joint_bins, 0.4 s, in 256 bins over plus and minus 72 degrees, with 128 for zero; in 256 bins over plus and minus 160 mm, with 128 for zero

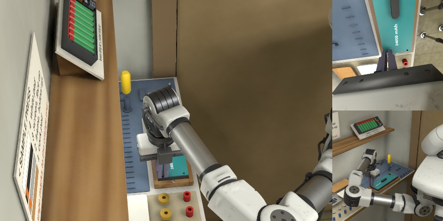R joints -37 100 76 114 75 98 18, 644 -155 43, 0 0 -100, -99 13 0, 5. Torso joints 478. Camera 899 635 1021, -23 -69 -68, -95 32 0

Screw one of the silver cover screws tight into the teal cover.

127 129 129 128 127 126 219 0 128
